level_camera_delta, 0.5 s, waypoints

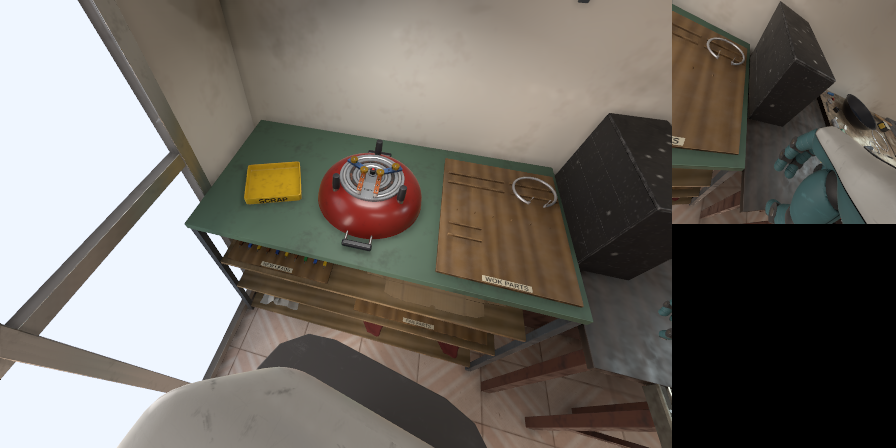R 602 514 152, 0 100 0, 69 0 72, 31, tips 15 24 124, 24 70 125, 6 70 125, -10 40 66, -21 39 59. Base. Head 27 54. Camera 728, 0 81 59, 100 0 0

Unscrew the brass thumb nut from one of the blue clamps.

R500499498500499500501t501500499i500500500m500500499r500500500l500500500 B505503518
